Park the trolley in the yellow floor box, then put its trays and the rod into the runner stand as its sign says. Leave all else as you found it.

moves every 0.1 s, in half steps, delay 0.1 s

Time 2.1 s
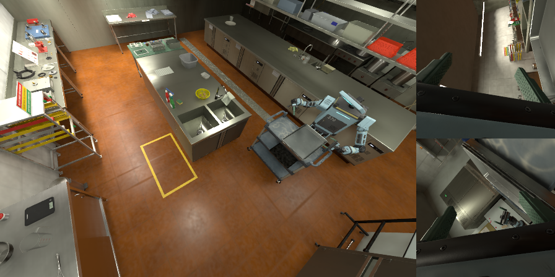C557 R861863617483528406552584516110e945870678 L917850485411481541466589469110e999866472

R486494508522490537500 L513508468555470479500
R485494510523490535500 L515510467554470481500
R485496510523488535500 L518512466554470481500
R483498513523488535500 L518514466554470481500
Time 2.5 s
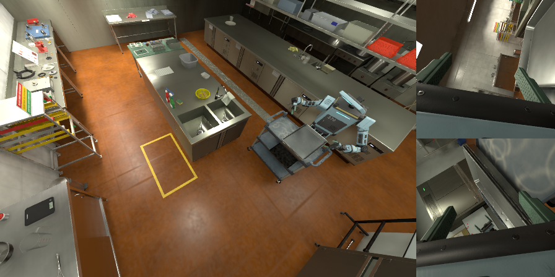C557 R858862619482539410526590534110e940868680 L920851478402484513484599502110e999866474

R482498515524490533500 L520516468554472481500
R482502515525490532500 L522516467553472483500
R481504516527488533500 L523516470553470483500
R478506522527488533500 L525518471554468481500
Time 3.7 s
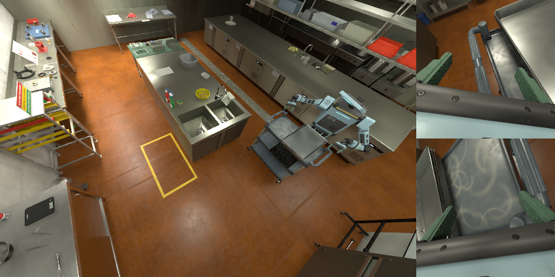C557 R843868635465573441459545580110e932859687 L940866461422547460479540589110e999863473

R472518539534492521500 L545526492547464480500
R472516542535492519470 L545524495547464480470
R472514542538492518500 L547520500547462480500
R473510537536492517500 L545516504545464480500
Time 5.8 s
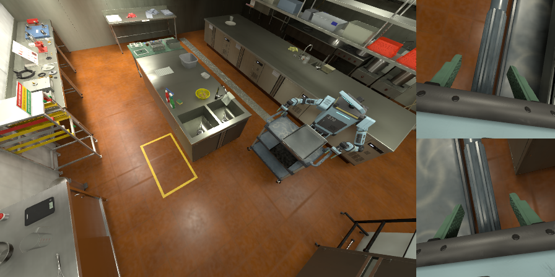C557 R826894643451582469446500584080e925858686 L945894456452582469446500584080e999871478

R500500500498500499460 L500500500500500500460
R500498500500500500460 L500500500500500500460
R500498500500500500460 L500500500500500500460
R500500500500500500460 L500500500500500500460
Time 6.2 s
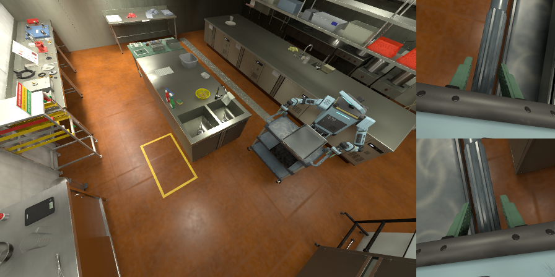C557 R826894643452582469446501584043e925858686 L945894456452582469446500584039e999871478

R500500500500500500464 L501500498498500499467
R500500500
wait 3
R497500470500496500500 L522500490500496500500
R495500443500492500500 L545500480500492500500
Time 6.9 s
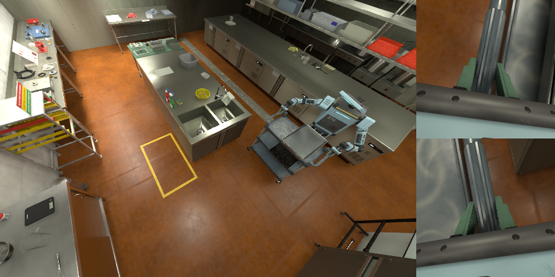C557 R826894643452582469446501584033e925858686 L945894456452582469446500584033e999871478

R497500421500490500500 L559500472500488500500
R496500418500490500500 L556500473498488499500
R496500422500490500500e460494490 L551500477498490499500
R493500426500490500500e461496488 L548500482501490498500
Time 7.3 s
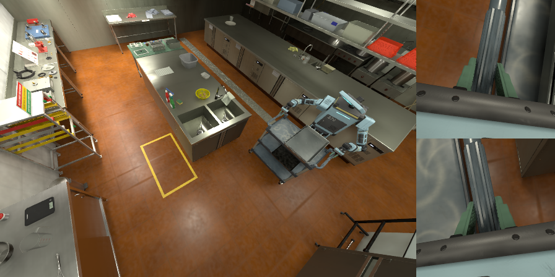C557 R825894630454582466441500581033e918859684 L956894451454582466441500580033e999868478

R495500427498490499500e458496484 L548500487501490498500
R498500426498490499500e460500481 L550500486501490498500
R499500425498490499500 L550500486501490498500
R500500423498488499500 L552498484501490498500
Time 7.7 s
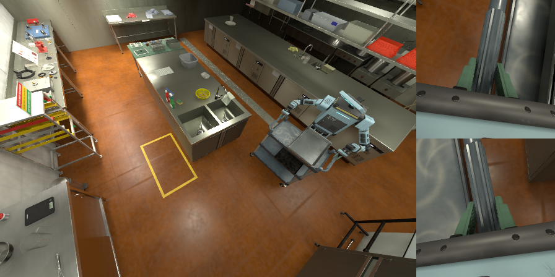C557 R823894615456582463435500576033e909858681 L967894446456582462435500576033e999864478

R501500426498490499500 L549498485501490498500
R501502426498490499500 L550498483501490498500
R500500427498490499500 L550498483500490500500
R499500432498490499500 L547500484500490500500
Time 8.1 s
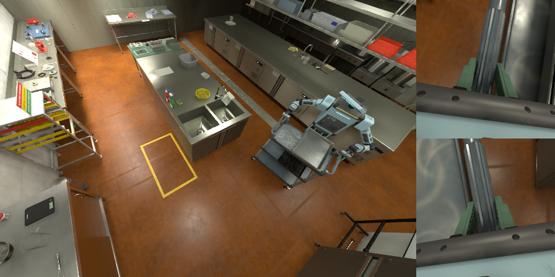C557 R822894600459582460430499571033e900857675 L978894442459582459430500571033e999858479

R500500458 L530500490
R502500485
hold
R500500504498500499500
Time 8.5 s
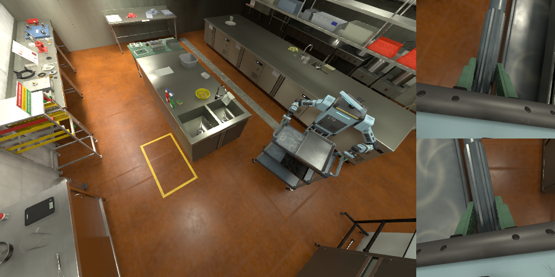C557 R822894590461582458427499568033e894857670 L985894439461582458426500568033e999854480

hold
hold
hold
hold
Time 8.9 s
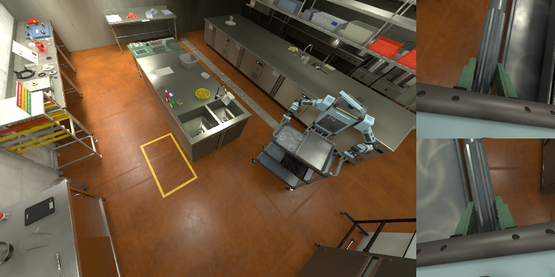C557 R822894591461582458427500568033e895857671 L984894440461582458427500568033e999854480

R499502497
hold
hold
R501502498
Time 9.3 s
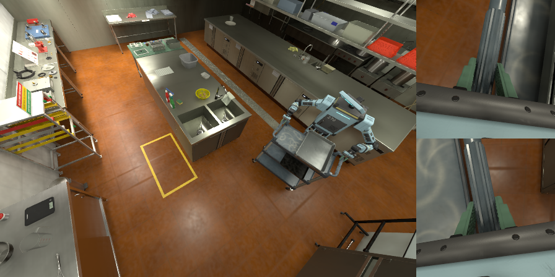C557 R821894590461582458427500568033e894857670 L984894440461582458427500568033e999854480

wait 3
B503500500
B507500500
B511500500
B514500500
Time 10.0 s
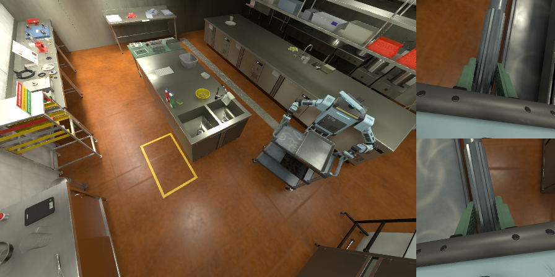C557 R821894590461582458427500568033e894857670 L984894439461582458427500568033e999854479

B517500500
B520500500
B524499499
B528499499
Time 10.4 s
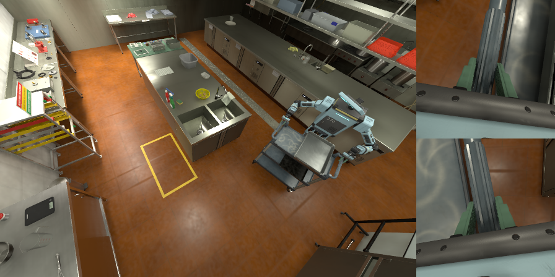C557 R815894583461582458426500568033e889857664 L979894433461582458426500568033e999854474

B531500499
B534500500
B536500500
L497500501 B539499500
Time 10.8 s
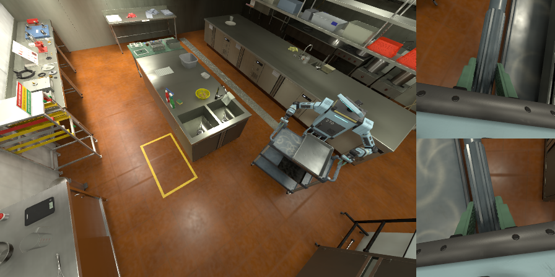C557 R806894573461582458427500568033e880857655 L969894423461582458427500568033e999854464

B543499500
B546499499
B548500499
B551500499
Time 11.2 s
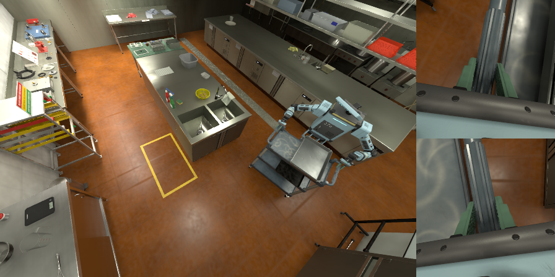C557 R793894560461582458427500568033e867857642 L955894409461582458427500568033e999854451

B554500500
B556499500
B559499500
B561499500
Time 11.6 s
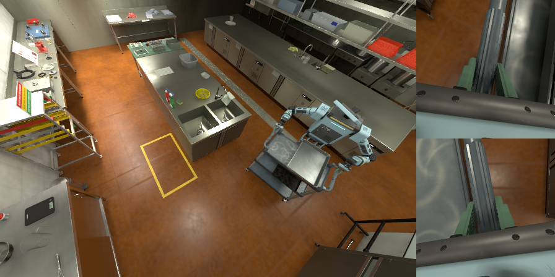C557 R776894544461582458427500568033e852857625 L939894392461582458427500568033e999854434

B562500499
B564500499
B566499499
B568499500
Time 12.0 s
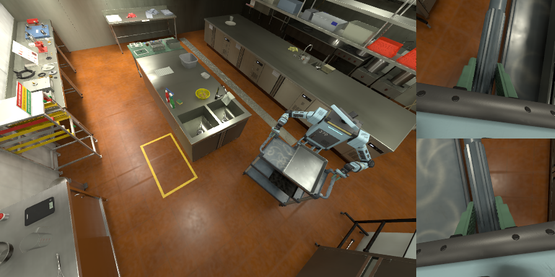C557 R757894524461582458427500568033e833857606 L919894372461582458427500568033e999854414

B570499500
B571499499
B573499499
B573500499
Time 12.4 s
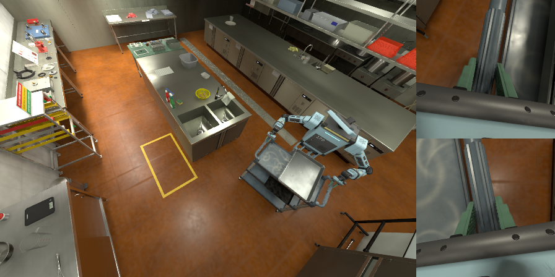C557 R736894502461582458427500568033e812857584 L898894350461582458427500568033e997854392

B574500499
B575499499
B575499500
B576499500
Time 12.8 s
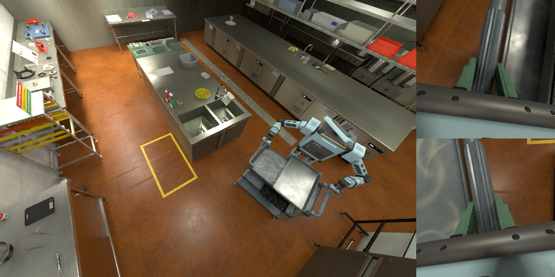C557 R714894478461582459427500569033e790857561 L875894326460582458427500569033e975854369

B577499499
B576499499
B577499499
B577499499
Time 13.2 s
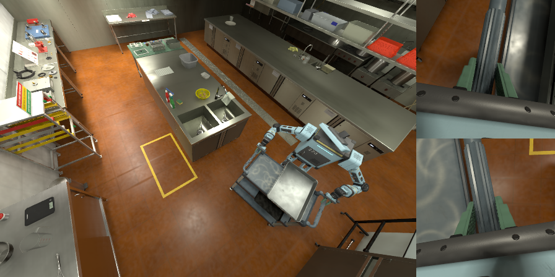C557 R691894455461582459427500569033e767857537 L852894302460582458427500569033e952854345

B577499499
B576499499
B575499499
B574500500
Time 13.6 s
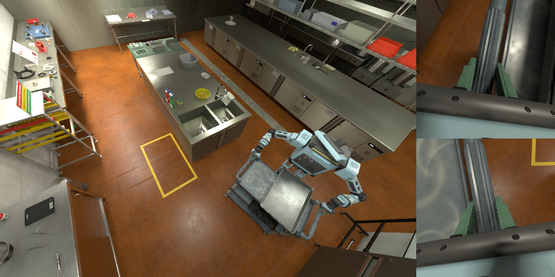C557 R667894431460582459428500569033e744857514 L828894278460582458428500569033e928854321

B574500500
B573499499
B572499499
B570499499
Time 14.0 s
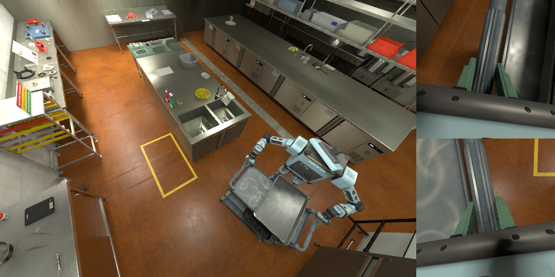C557 R645894409460582459428500569033e722857491 L806894256460582458428500569033e906854297

B568499500
B566499500
B565500500
B562500499
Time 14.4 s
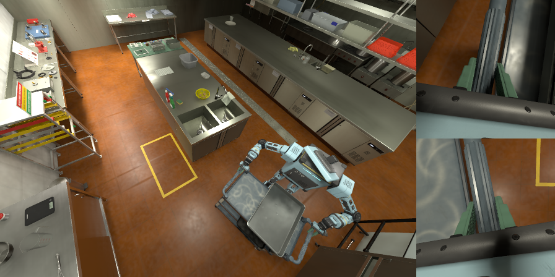C557 R625894388460582459428500569033e701857470 L785894235460582458428500569033e884854276

B561499499
B558499499
B556500500
B554500500
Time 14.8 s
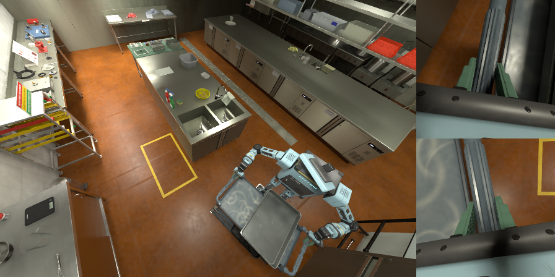C557 R606894370460582459428500569033e683857451 L766894216460582458428500569033e866854257

B552499499
B549499499
B545499500
B543500500
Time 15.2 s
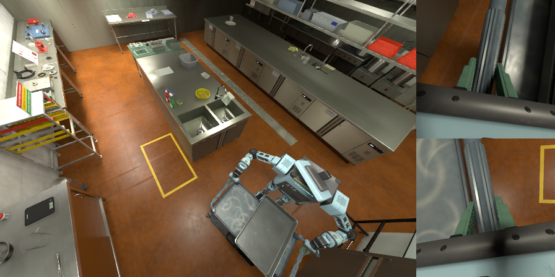C557 R591894354460582459428500569033e668857435 L751894200460582458428500569033e850854241

B539500499
B536500499
B533499500
B530499500
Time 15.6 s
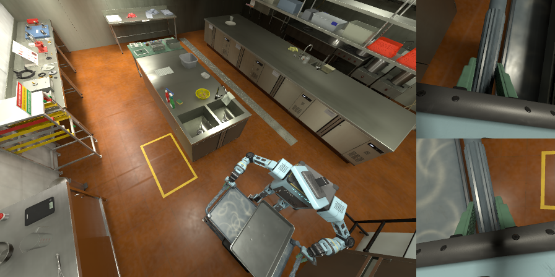C557 R579894343460582459428500569033e655857422 L739894188460582458428500570033e837854228

B527500500
B524500500
B521500500
B517500500
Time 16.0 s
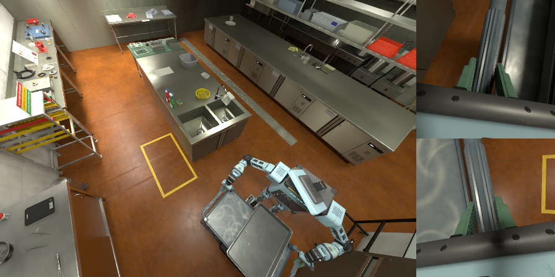C557 R571894335460582459428500569033e647857414 L731894180460582458428500570033e829854219

B514500500
B510500500
B507500500
hold
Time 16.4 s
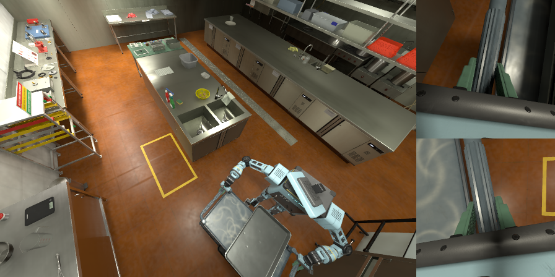C557 R567894331460582459428500569033e643857409 L727894176460582458428500570033e824854215

hold
hold
R502500501500500500500
R500500500 L500500500
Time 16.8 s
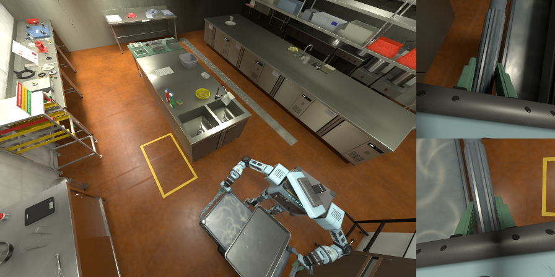C557 R567894331460582459428500569033e642857409 L727894176460582458428500570033e824854214

hold
hold
B500499504
B500497510
B499494516
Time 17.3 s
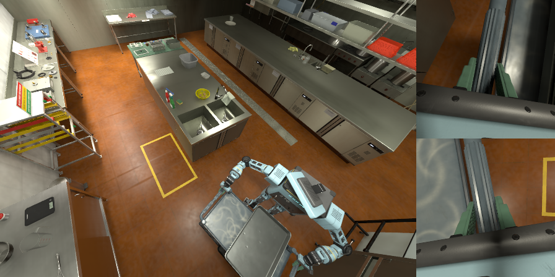C557 R567894330460582459428500569033e642857409 L727894176460582458428500569033e824854215

B499492522
B498491528
B498489533
B498487538
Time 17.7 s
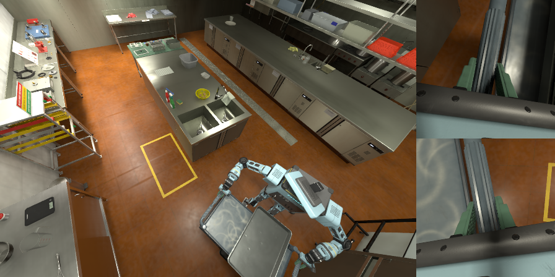C557 R563894321463582456423500564033e634857405 L735894179463582455423500564033e828854223

B498485544
B497484550
B497482555
B497481558
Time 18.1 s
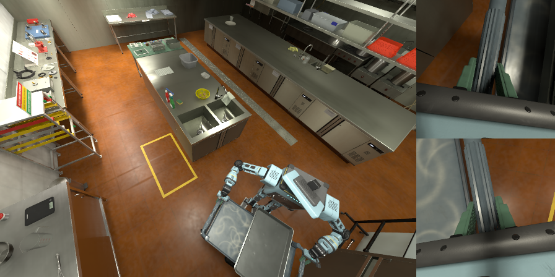C557 R560894302470582451415500552033e619857396 L749894185470582451415500553033e835854241

B497479563
B496477567
B496476570
B497475573
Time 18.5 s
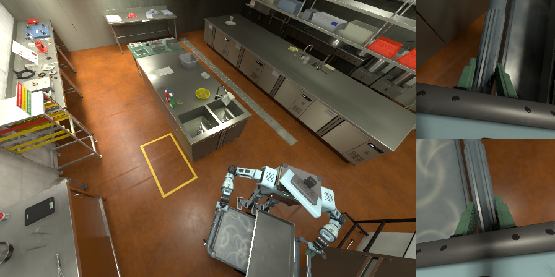C557 R560894276480582447406500535033e600857380 L768894198480581446406500535033e842854269

B497474577
B496473580
B496473582
B497472583
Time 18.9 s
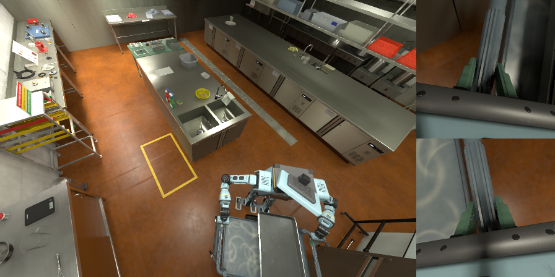C557 R566894245493582443401500512033e581857356 L786894218493581442401500512033e842854303

B497472585
B496471586
B496471585
B496471585
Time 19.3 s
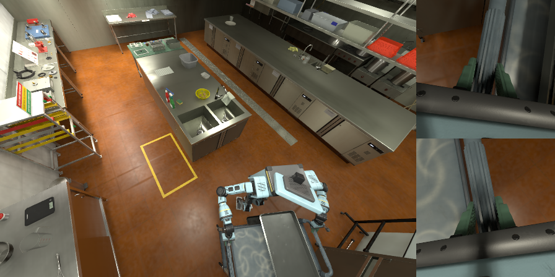C557 R581894214507582444401499486033e567857325 L801894244507581442401500487033e833854340

B496472585
B496472585
B497472582
B497472581
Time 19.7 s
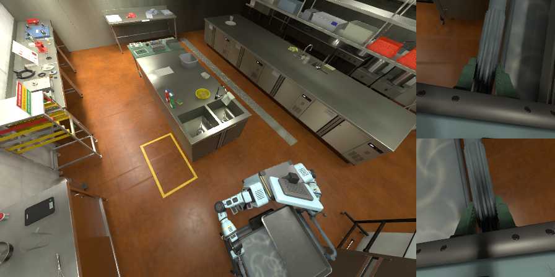C557 R603894188522582447408499461033e561857291 L808894273522581446408500462033e814854374

B496473579
B496474577
B497475575
B497477571
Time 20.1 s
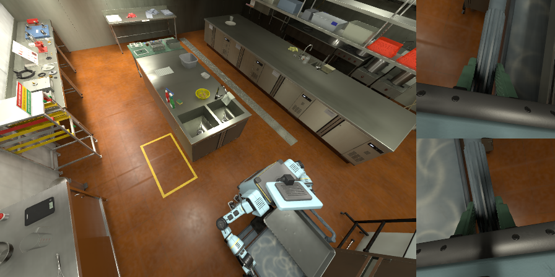C557 R629894169533582454420499441033e564857259 L808894301534581453419500441033e790854401

B497478567
B497479564
B497480559
B497482554
